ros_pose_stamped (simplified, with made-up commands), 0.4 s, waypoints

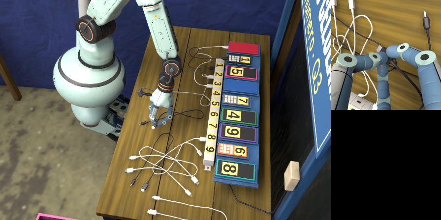R 157 -378 80, -30 -32 -90, 55 71 -44, 6, tips 0 -5 141, 14 2 144, -13 2 144. Base. Camera 81 -1226 1232, 8 61 -78, 99 -15 -1
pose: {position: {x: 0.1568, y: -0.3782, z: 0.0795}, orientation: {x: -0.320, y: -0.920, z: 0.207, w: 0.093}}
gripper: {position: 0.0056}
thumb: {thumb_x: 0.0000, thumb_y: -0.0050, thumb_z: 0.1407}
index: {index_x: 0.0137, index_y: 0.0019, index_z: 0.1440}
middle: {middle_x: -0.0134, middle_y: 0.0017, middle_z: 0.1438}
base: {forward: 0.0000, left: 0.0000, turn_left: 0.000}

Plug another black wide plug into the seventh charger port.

pose: {position: {x: 0.1911, y: -0.3773, z: 0.0716}, orientation: {x: -0.100, y: -0.977, z: 0.186, w: 0.015}}
gripper: {position: 0.0000}
thumb: {thumb_x: 0.0000, thumb_y: -0.0043, thumb_z: 0.1396}
index: {index_x: -0.0026, index_y: -0.0013, index_z: 0.1358}
middle: {middle_x: 0.0030, middle_y: -0.0015, middle_z: 0.1357}
